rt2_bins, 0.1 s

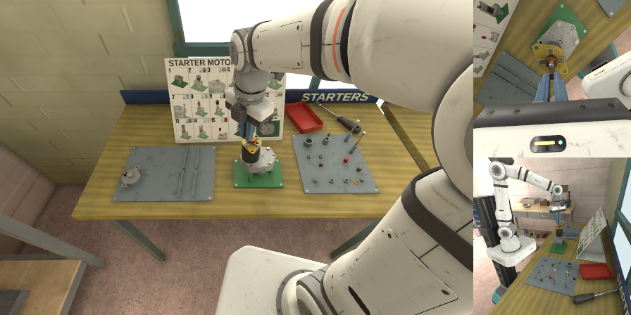R 384 230 202, 0 0 -100, -51 -86 0, 7. Camera -3 167 605, 60 14 -79, 23 -97 0

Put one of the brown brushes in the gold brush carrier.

0 128 128 125 128 128 128 255
